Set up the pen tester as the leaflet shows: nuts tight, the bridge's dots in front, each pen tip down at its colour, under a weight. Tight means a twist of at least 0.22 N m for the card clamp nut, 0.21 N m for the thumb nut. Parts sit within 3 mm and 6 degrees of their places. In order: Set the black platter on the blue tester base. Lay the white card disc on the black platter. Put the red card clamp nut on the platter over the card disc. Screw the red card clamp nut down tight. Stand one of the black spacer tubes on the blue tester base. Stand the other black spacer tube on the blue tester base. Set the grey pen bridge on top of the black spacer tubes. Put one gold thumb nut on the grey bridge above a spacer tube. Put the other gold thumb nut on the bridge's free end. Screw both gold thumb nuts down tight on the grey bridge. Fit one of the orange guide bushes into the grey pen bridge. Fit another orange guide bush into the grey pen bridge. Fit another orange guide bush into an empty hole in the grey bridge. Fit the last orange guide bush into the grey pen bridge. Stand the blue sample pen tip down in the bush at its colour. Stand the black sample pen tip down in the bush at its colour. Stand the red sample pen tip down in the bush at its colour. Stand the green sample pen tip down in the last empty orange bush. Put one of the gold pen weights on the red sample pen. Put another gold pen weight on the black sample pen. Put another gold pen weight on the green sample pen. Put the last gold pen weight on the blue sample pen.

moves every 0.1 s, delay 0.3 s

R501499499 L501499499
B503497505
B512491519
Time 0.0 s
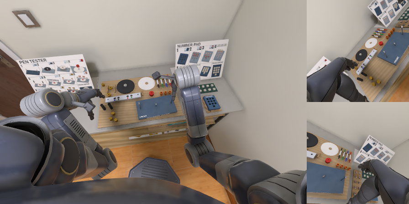C558 R526619343500600500516500599096t515488623i521606624m504606625r487607622l472604602e544623268 L433618318500600500484500401096t515512623i521394624m504394625r487393622l472396602e448630258 E509558

L501500499 B524483536
R503502502 B534476551
B540472560
B543470564
B541472561
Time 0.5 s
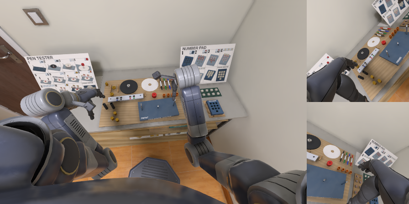C558 R527618344501600500516500599096t515488623i521606624m504606625r487607622l472604602e545623267 L434618318501600500484500401096t515512623i521394624m504394625r487393622l472396602e449631260 E509558

B535476553
B525482539
B514490522
hold
hold
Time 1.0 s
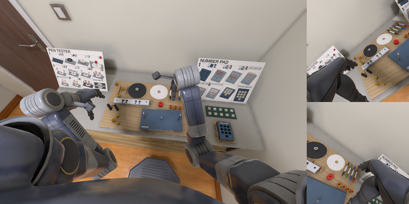C558 R526619343500600499516501599096t515488623i521606624m504606625r487607622l472604602e542622264 L432618317500600499484499401096t515512623i521394624m504394625r487393622l472396602e446630257 E509558

hold
hold
hold
hold
hold
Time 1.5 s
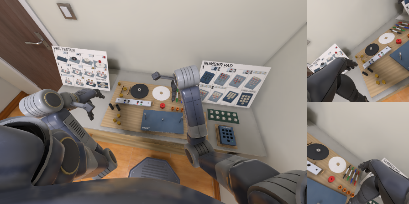C558 R526618343500600500516500599096t515488623i521606624m504606625r487607622l472604602e545623268 L433618318500600500484500401096t515512623i521394624m504394625r487393622l472396602e449630259 E509558

hold
hold
hold
R501502499 L501501499
R501507500e500507501 L501507500e500507501
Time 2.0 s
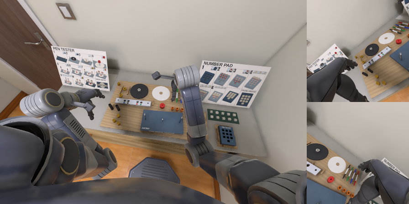C558 R526619343500600500516500599096t515488623i521606624m504606625r487607622l472604602e544623268 L433618317500600500484500401096t515512623i521394624m504394625r487393622l472396602e448630258 E509558

R501515499e500516502 L501515499e499516502
R501521499e500522500 L500521499e500522500
R500525499e501523497 L500525499e502522494
R500524499e501522497 L501525499e502521494
R501522498e500521499 L501522498e501521497
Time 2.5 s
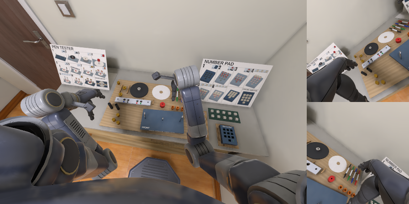C558 R526619343500600500516500599096t515488623i521606624m504606625r487607622l472604602e544621267 L433619317500600500484500401096t515512623i521394624m504394625r487393622l472396602e448629258 E509558

R501520499e500521500 L500520499e500521500
R500519499e500520501 L500519499e499521502
R500519499e500520501 L500519499e499521502
R500518499e500520502 L501518499e499520503
R501513499e499518505 L501513499e497520510
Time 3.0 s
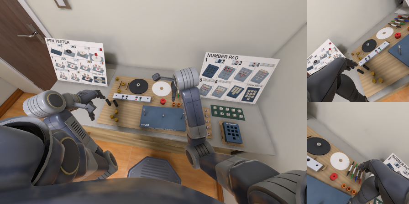C558 R526621344500600500516500599096t515488623i521606624m504606625r487607622l472604602e544622266 L433620318500600500484500401096t515512623i521394624m504394625r487393622l472396602e449629256 E509558

R501506499e498510504 Le497512509
L500501499
hold
hold
hold
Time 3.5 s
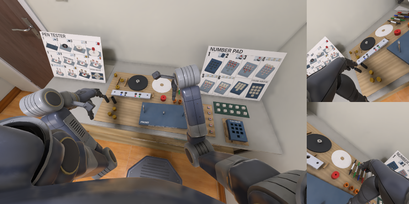C558 R526618343500600500516500599096t515488623i521606624m504606625r487607622l472604602e544623268 L433618318500600500484500401096t515512623i521394624m504394625r487393622l472396602e448630259 E509558

E499499
E488492
E471480
E461473
E467478
hold
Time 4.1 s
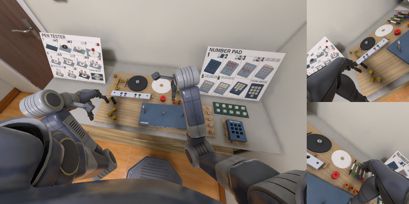C558 R525619344500600500515500599096t515488623i521606624m504606625r487607622l472604602e543623268 L432619317500600500485500401096t515512623i521394624m504394625r487393622l472396602e448631258 E509557

hold
hold
hold
hold
hold
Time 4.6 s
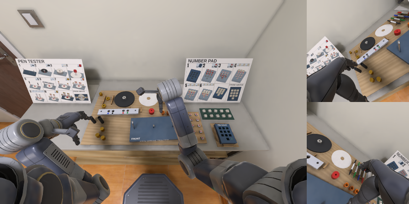C552 R508621345500600500500500600096t515488623i521606624m504606625r487607622l472604602e538625272 L420620305500600500499500400096t515512623i521394624m504394625r487393622l472396602e445632248 E500552

hold
R500498499
R500495501502500501500
R499489504503499502500e504498507
R498483507505498504500e508496512
R498478510507497505500e510495514 L501499499
R498473511508496505500e512493516
R498469511510496505500e515491519
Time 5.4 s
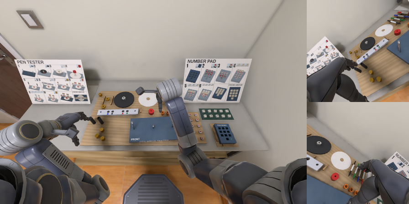C552 R508619346499600502499498600096t515488623i521606624m504606625r487607622l472604602e538624274 L420621304500600500500500400096t515512623i521394624m504394625r487393622l472396602e445633248 E500552

R499467510510495505500e520490520
R501466508511494504500e525488520
R502466506511493503500e529486520
R503470503510493502500e534485519
R505475500508492501500e539483516
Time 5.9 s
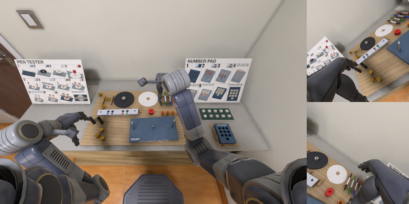C552 R506604353489598517493482598096t515488623i521606624m504606625r487607622l472604602e546620283 L420620304500600500500500400096t515512623i521394624m504394625r487393622l472396602e444632248 E500552

R508483497506492499500e542482512
R510491493505492497500e545481507
R512499490502493496500e547480503
R515507488499493495500e547478498
R517515485496494494500e547478493
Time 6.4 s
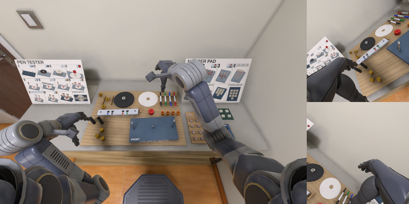C552 R508589355484593532480465592096t515488623i521606624m504606625r487607622l472604602e565611292 L420620304500600500500500400096t515512623i521394624m504394625r487393622l472396602e444632248 E500552

R520521483493496494500e544478489
R523525481491497494500e541478485
R524527480490498495500e537478483
R524528479490500495500e533481482
R523526479489501496500e528483482
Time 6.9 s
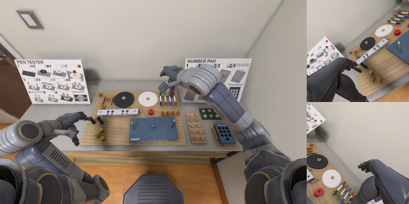C552 R516595348490596527466471590096t515488623i521606624m504606625r487607622l472604602e590600290 L420620304500600500500500400096t515512623i521394624m504394625r487393622l472396602e444632248 E500552

R521523480490501497500e523484482
R517519483491501498500e518487485
R513515485492501498500e513490489
R509510489495501499500e508492492
R505505494497501500500
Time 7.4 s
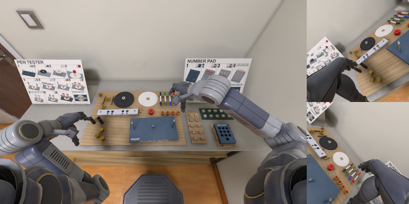C552 R529610337498600509464491593096t515488623i521606624m504606625r487607622l472604602e607590280 L420620304500600500500500400096t515512623i521394624m504394625r487393622l472396602e444632248 E500552

R502501497
hold
hold
hold
hold
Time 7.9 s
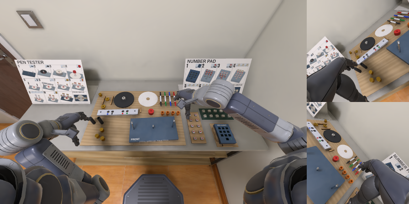C552 R533615332499600500466500594096t515488623i521606624m504606625r487607622l472604602e611587276 L420620304500600500500500400096t515512623i521394624m504394625r487393622l472396602e444632248 E500552

hold
R500499499
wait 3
L500498501501500500500
L501495505502501500500
L502492511504502500500
L503488516507503500500
L504482521509504501500e488498510
L506478525510504501500e483497512
L507474527511505501500e481496515
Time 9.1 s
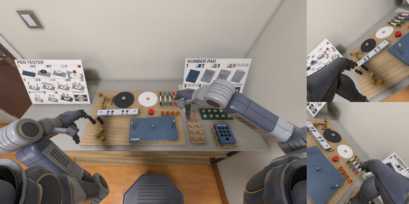C552 R533615332500600500466500594096t515488623i521606624m504606625r487607622l472604602e611587276 L420619307500600503498503400096t515512623i521394624m504394625r487393622l472396602e443632250 E500552

L509471528512507501500e479494516
L511469528513507501500e475492515
L514468527512508501500e472491515
L516469525511509502500e469488514
L518472522509509502500e466485511
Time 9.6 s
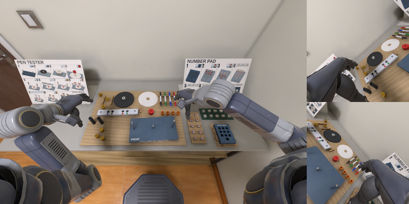C552 R533615332500600500466500594096t515488623i521606624m504606625r487607622l472604602e611587276 L424606322499598522488521403096t515512623i521394624m504394625r487393622l472396602e434630258 E500552

L519477519507509502500e464483508
L519483515504510503500e462480504
L518490511501509503500e461478501
L516498508499508502500e462476497
L513506505496507502500e463475493
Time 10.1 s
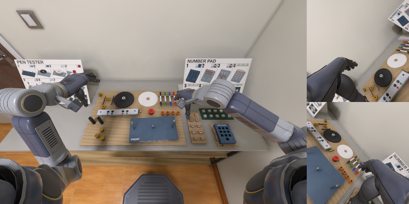C552 R533614331500600500466500594096t515488623i521606624m504606625r487607622l472604602e611587276 L433590336501592538472537411096t515512623i521394624m504394625r487393622l472396602e416622265 E500552

L509513501494505502500e465473490
L504518498492503501500e468472487
R500499498 L500523495490501500500e471472485
L496526493489499500500e474471484
L493527492489498500500e478473485
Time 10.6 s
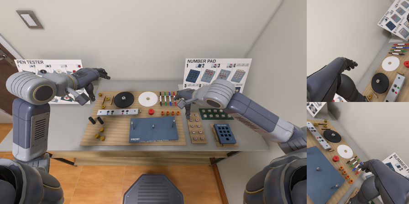C552 R533614331500600500466500594096t515488623i521606624m504606625r487607622l472604602e612587276 L441591340501594533458531415096t515512623i521394624m504394625r487393622l472396602e395609263 E500552

L491525490489497500500e482476486
L489524489490496500500e485478486
L489521490491496500500e487480487
L490517490492496499500e491484490
L492512492494497499500e494488492
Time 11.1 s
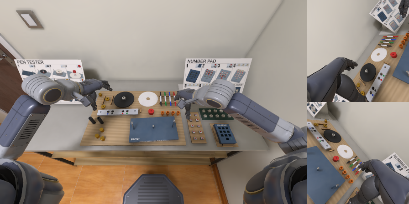C552 R533614331500600500466500594096t515488623i521606624m504606625r487607622l472604602e612587276 L439605336500599513460512409096t515512623i521394624m504394625r487393622l472396602e382594254 E500552

L495508494497498500500e497493495
Le498496498
L500501498
hold
L500499499
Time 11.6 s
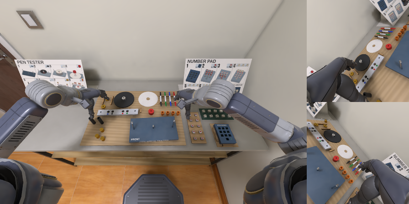C552 R533615331500600500466500594096t515488623i521606624m504606625r487607622l472604602e612587276 L434615332500600500466500406096t515512623i521394624m504394625r487393622l472396602e377586249 E500552

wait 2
Li501500500r500507501l500501500
Li502500500m501500500r500533498l502518507
Lm502500500r502561474l505549500
Li502500500r502553453l507561474
Lr504527453l505542452
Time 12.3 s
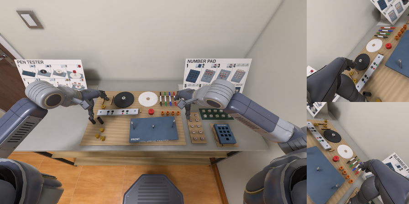C552 R533614331500600500466500594096t515488623i521606624m504606625r487607622l472604602e612587276 L433615332500600500466500406096t515512623i521394624m504394625r487395622l472396602e377586248 E500552

Ll503514463
Lr500501492l500500482
Lr500500498l500499496
L501502503t500493501i500510501m500508500r500500496l500499497
L503508511t500488501i500515501m500512500
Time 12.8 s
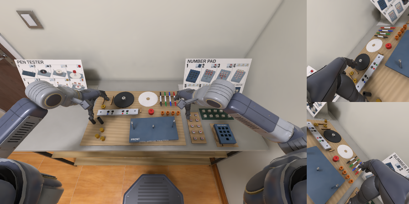C552 R533614331500600500466500594096t515488623i521606624m504606625r487607622l472604602e612587276 L433615332500600500466500406096t515512623i524395624m506394625r490460573l479463570e377586248 E500552

L505515520t500487501i500513500m500512500
L507521529t500488500i500511500m500512500
L509525535500500500500t500487500i500512500m500512500
L509527538t500488500i500512500m500512500e512506533
L509528540t500489500i500505500m500511500e514505533
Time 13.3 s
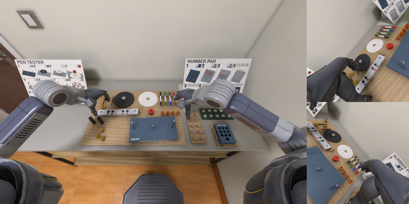C552 R533614331500600500466500594096t515488623i521606624m504606625r487607622l472604602e612587276 L435618337500600500466500406079t515501624i524409625m506405625r490460566l478461560e378588253 E500552

L509529541t500497500i500503500m500505500e517506533
L510529540t500497500m500503500e519506533
L509528540i500503500
L509527539t500491499i499506499m500505499r500499498l501500498
L509525536t500499500i500501500m500501500r500499500l501500500
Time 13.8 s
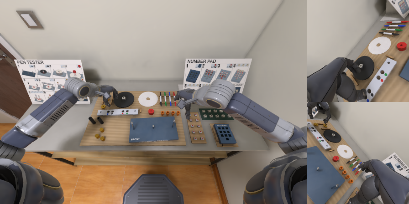C552 R533615331500600500466500594096t515488623i521606624m504606625r487607622l472604602e612587276 L439634358500600499466499406047t515485624i524422625m506422625r490460566l478461560e385591270 E500552

L507522531i500498500r500500501
L505518525l500500501
L504515519
L503511512
L502507505500500500500
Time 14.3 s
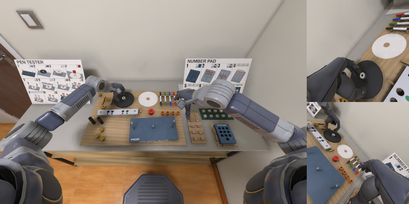C552 R533614331500600500466500594096t515488623i521606624m504606625r487607622l472604602e612587275 L444647376500600499465499406040t515480624i524426625m506425625r490459565l479461559e397594285 E500552

L500503501
hold
hold
hold
hold
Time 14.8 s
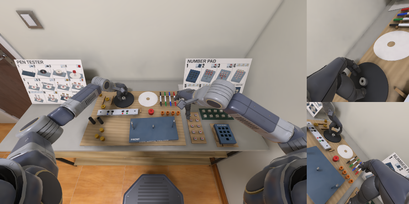C552 R533614331500600500466500594096t515488623i521606624m504606625r487607622l472604602e612587275 L445654384500600499465499406044t515483624i524424625m506424625r490460566l479461560e402595290 E500552

hold
L500498499
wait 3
L501506498e501499502
L502513498
L502513498
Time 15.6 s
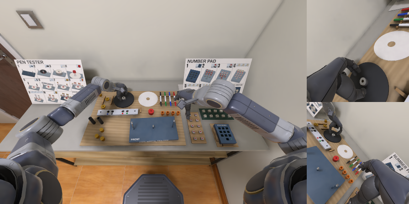C552 R533614331500600500466500594096t515488623i521606624m504606625r487607622l472604602e612587275 L445654384500600499465499406044t515483624i524424625m506424625r490460566l479461560e402594290 E500552

L501510498
L499505499
hold
hold
Lt500495500i500504500m500504500
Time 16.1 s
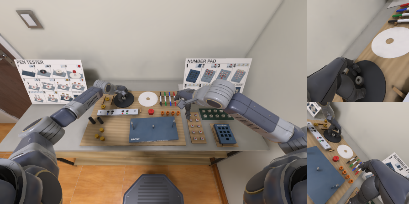C552 R533614331500600500466500594096t515488623i521606624m504606625r487607622l472604602e612587275 L446659384500600499465499406044t515483624i524424625m506424625r490460566l479461560e403596290 E500552

Lt500494500i500505500m500505500
Lm500505500
Lt500495500i500505500m501505500
Lt500496500i500505500m501505500
Lt500496500i500505500m500505500
Lt500496500i500505500m500505500
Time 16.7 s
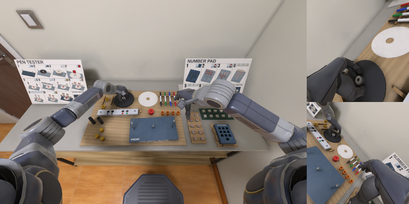C552 R533614331500600500466500594096t515488623i521606624m504606625r487607622l472604602e612587275 L446660384500600499465499406033t515477624i524429625m506429625r490460566l479461560e403596290 E500552

Lt500495500i500505500m500503500
L500500499t500495500i500505500m500500499
Lt500499500i500501500m500502499
Lt500492498i499503499m500506498r500500499l500500499
Lt501484495i499507498m499510497r500500497l501500497
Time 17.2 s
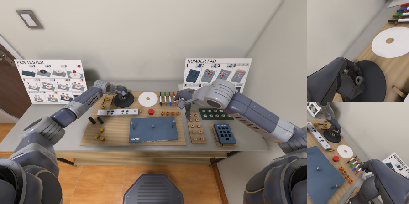C552 R533614331500600500466500594096t515488623i521606624m504606625r487607622l472604602e612587275 L446659384500600499465499406021t515471625i524436626m507435626r490460566l479461560e403596290 E500552

L500499499t501485495m499509497
L500497499t501485495i499508498m499509497r500500497l501499497
L500494499r500500497
L500489499r500500497l500500498
L501485498m500510497r500500497l500500498
L505480494
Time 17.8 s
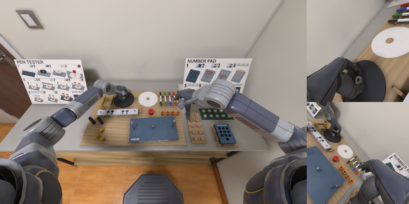C552 R533614331500600500466500594096t515488623i521606624m504606625r487607622l472604602e612587275 L446659384500600499465499406018t515469624i524438625m506436625r490460563l479460556e403596290 E500552

L512477487t501483495i498508497m500510496r500499497l500499498
L521477476500499500500t501481494m500511495l500499498e491496494
L528478468t502479493i498509497m500512495e491498492
L533482463500499500500r499499498l500499499e495503492
L535488460l500499499e499506494
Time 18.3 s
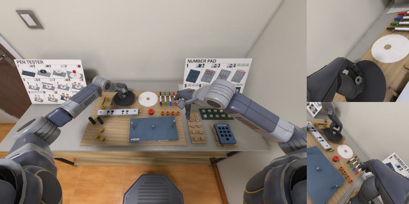C552 R533614331500600500466500594096t515488623i521606624m504606625r487607622l472604602e612587275 L449650380500600500466500406017t515470624i524439625m506436626r490459558l479460553e401594289 E500552

L536491459499498500500t501479493r500499499e502508496
L536491459e506509498
L537491459500499500500r500498499e509509501
L536491459500499500500e511509504
L536493459499498500500e515509507
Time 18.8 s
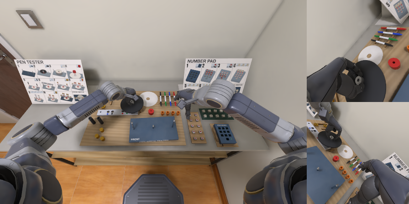C552 R533614331500600500466500594096t515488623i521606624m504606625r487607622l472604602e612587275 L467643360500600500469500405017t515470624i523438625m506436626r490458556l478458551e398596284 E500552

L536495460e518509508
L534498462e520510508
L531501464500499500500e520510508
L526503470
L520504476
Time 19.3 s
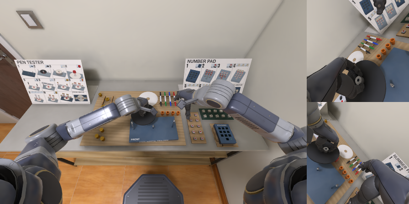C552 R533615331500600500466500594096t515488623i521606624m504606625r487607622l472604602e611587275 L487640338500600500471500404017t515470624i523438625m506436626r490457556l478458551e405602286 E500552

L513505484
L508505490
L503503495
hold
hold
